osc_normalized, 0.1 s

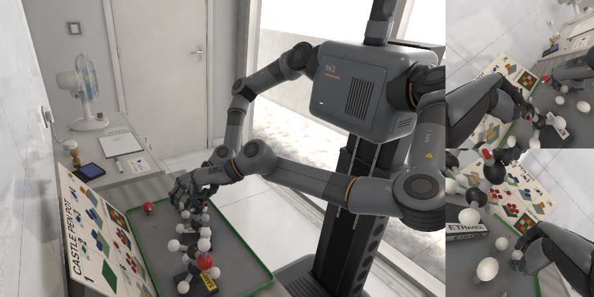R 563 -214 844, 40 -5 -91, 91 4 40, 22, tips 17 28 124, 25 67 125, 6 67 125, -13 40 67. L 563 -67 966, 23 -15 -96, -80 53 -27, 0, tips 17 -40 123, 24 -51 124, 6 -49 124, -13 -42 61. Base. Camera 839 536 1481, -44 -76 -47, -87 49 2

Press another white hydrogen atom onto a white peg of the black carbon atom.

[0.000, 0.000, 0.000, 0.000, 0.000, 0.000, 0.93, 0.012, 0.110, -0.062, -0.001, -0.061, -0.025, 0.000, -0.058, -0.030, 0.000, 0.000, -0.007, 0.000, -0.001, -0.010, 0.000, 0.000, 0.000, 1.00, 0.000, 0.000, 0.000, 0.000, 0.000, 0.000, 0.000, 0.000, 0.000, 0.000, 0.000, 0.000, 0.000, 0.000, 0.000]
